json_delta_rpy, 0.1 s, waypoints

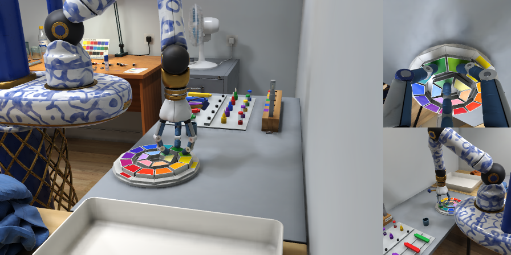R 421 -87 822, -2 1 -100, 18 -98 -2, 42, tips 0 -29 146, 25 14 145, -25 15 146. Base. Camera 716 -1038 1253, -24 91 -35, 97 25 -1

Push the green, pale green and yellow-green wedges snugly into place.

{"arm": {"position": {"x": 0.0, "y": 0.0, "z": -14.1}, "rotation": {"roll": -3.7, "pitch": 0.1, "yaw": 0.5}, "grip": 0.32, "thumb": {"thumb_x": 0.0, "thumb_y": -0.3, "thumb_z": 1.2}, "index": {"index_x": 2.1, "index_y": 2.1, "index_z": 4.3}, "middle": {"middle_x": -1.0, "middle_y": 0.0, "middle_z": 1.9}}, "base": {"forward": -0.5, "left": 0.7, "turn_left": 0.0}}
